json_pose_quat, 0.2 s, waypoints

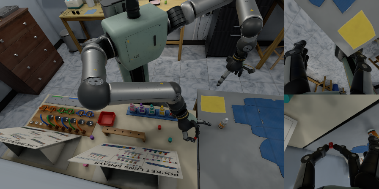R 588 0 853, 54 18 -82, -25 97 5, 10, tips 0 -16 145, 23 95 135, 0 12 147, -23 94 135. L 419 393 890, -1 0 -100, 5 -100 0, 126, tips 0 76 145, 23 -74 147, 0 -74 147, -23 -74 147. Base. Camera 717 -275 1557, -57 21 -79, 48 87 -12
{"right": {"position": [0.588, 0.000, 0.853], "rotation": [0.292, -0.115, 0.948, 0.060], "gripper": 0.010, "thumb": [0.000, -0.016, 0.145], "index": [0.023, 0.095, 0.135], "middle": [0.000, 0.012, 0.147], "ring": [-0.023, 0.094, 0.135]}, "left": {"position": [0.419, 0.393, 0.890], "rotation": [0.001, -1.000, -0.023, 0.003], "gripper": 0.126, "thumb": [0.000, 0.076, 0.145], "index": [0.023, -0.074, 0.147], "middle": [0.000, -0.074, 0.147], "ring": [-0.023, -0.074, 0.147]}, "base": [0.000, 0.000, 0.000]}

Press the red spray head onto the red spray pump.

{"right": {"position": [0.546, 0.019, 0.866], "rotation": [0.276, -0.262, 0.918, 0.109], "gripper": 0.000, "thumb": [0.000, -0.012, 0.144], "middle": [0.000, 0.007, 0.146]}, "left": {"position": [0.418, 0.393, 0.890], "rotation": [0.002, -1.000, -0.022, 0.003]}}
